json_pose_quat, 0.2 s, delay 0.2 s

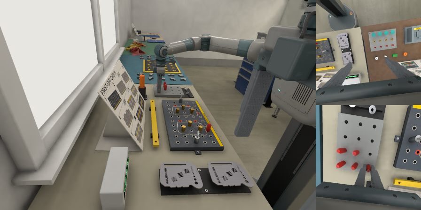R 640 -450 22, 0 0 -100, 0 100 0, 17. L 570 430 313, 0 0 -100, 0 100 0, 128. Base. Camera 746 581 485, -9 -87 -49, -100 7 6
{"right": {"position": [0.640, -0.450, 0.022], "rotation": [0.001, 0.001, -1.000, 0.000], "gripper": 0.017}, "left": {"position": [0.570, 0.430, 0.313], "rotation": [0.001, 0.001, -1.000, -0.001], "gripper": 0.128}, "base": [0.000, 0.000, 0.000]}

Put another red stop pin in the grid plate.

{"right": {"position": [0.639, -0.448, 0.060], "rotation": [0.001, 0.001, -1.000, -0.001], "gripper": 0.000}}
